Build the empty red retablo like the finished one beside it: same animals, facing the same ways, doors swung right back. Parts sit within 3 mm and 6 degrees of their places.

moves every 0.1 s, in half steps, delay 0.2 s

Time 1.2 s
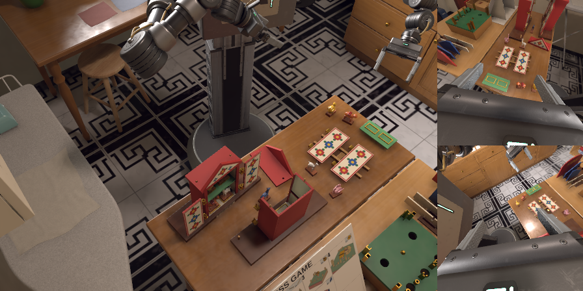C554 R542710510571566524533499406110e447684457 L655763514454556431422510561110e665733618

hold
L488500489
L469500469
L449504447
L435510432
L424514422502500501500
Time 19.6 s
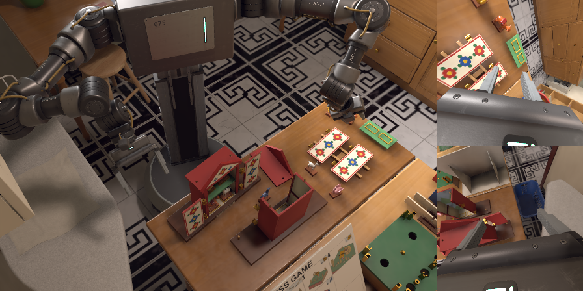C554 R447746392541571442419500442110e361700418 L625790487548585524586450508047e615687504

L524556589475422520500e532560648
Re498500499 L521554578476428519500e515554630
L516548559481442514500e503542598
L512538541485456510500e499524568
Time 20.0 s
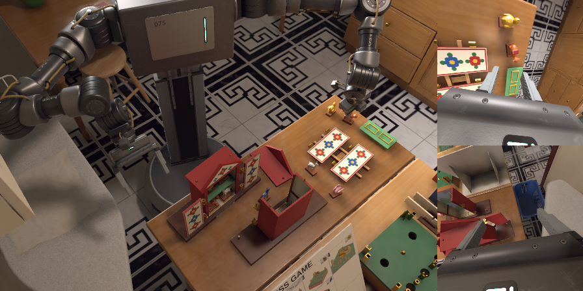C554 R448746392541571442419500442110e361700418 L630801505520595526573468561047e621698533

L506526522490474506500e499514536
L502512508496488503500
hold
L499498497
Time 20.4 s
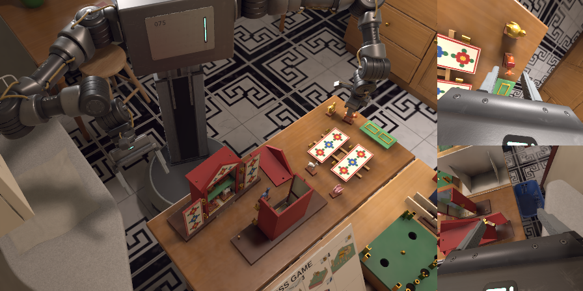C554 R447746392541571442419500442110e361700418 L631807511509597522558476578047e621702542

hold
L499504502
L501524507
L503546511
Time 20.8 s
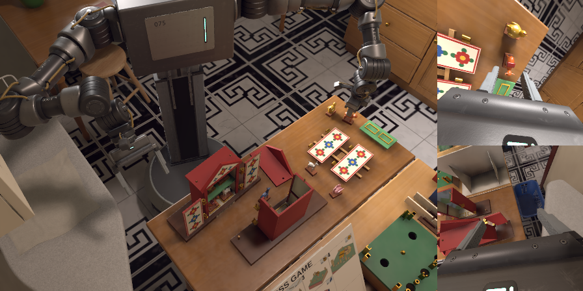C554 R447746392541571442419500442110e361700418 L631807511509597523558476578047e621702542

L504554514
L503550511
L502538508497502501500
L502524505
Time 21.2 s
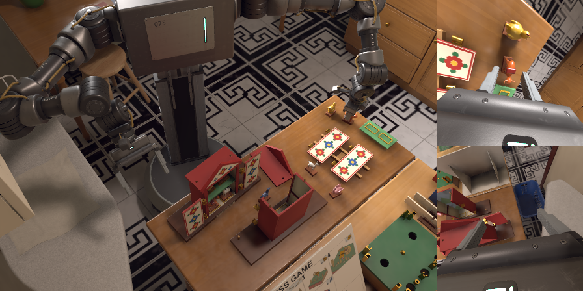C554 R448746392541571442419500442110e361700418 L632817513509597523559476577047e621705539

hold
hold
L500500500500500500467
hold
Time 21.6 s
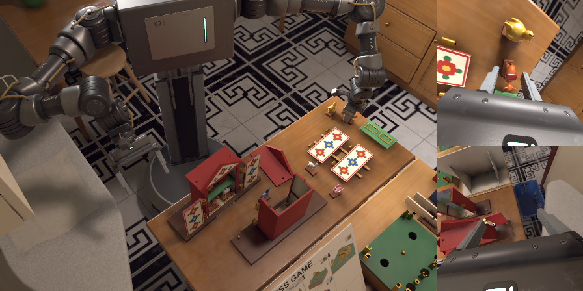C554 R447746392541571442419500442110e361700418 L632820514509597522559477577047e621706538

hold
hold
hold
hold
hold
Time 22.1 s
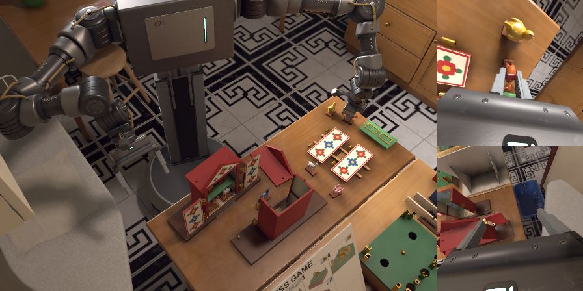C554 R447746392541571442419500442110e361700418 L632820514509597522559477577020e621706538

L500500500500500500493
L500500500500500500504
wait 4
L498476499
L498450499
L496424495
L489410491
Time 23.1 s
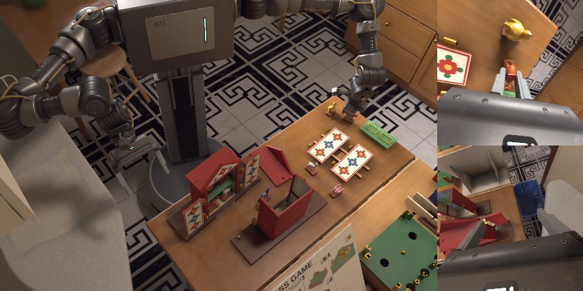C554 R448746392541571442419500442110e361700418 L632816514509597522559477577020e621704541

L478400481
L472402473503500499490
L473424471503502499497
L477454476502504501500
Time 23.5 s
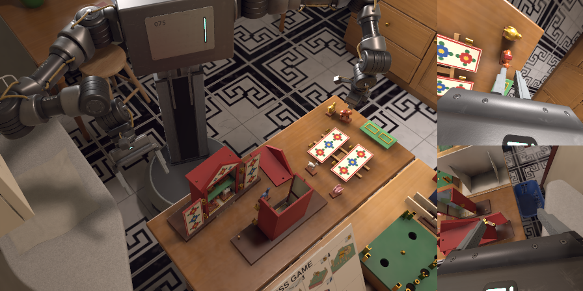C554 R447746392541571442419500442110e361700418 L628797510509597521559477577014e621700547

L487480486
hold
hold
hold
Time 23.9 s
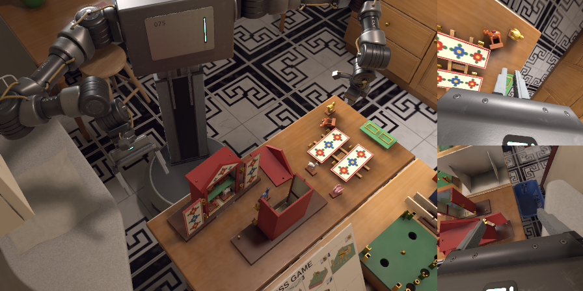C554 R447746392541571442419500442110e361700418 L625790507509597522561477576015e621699546

hold
L477514504489496491500
L456534505476490482540
L439554512466486474540
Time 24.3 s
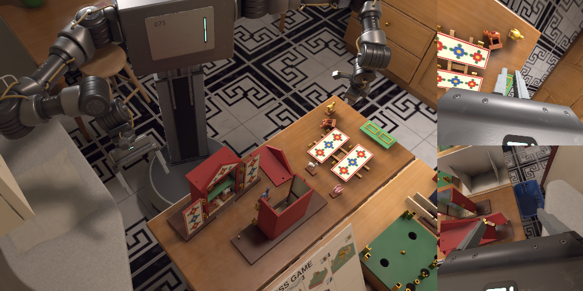C554 R448746392541571442419500442110e361700418 L624792507511597519560478577015e621699547

L432568511461484472540
L429578509457484470540
L435578505459484471532
L451564505465486476500
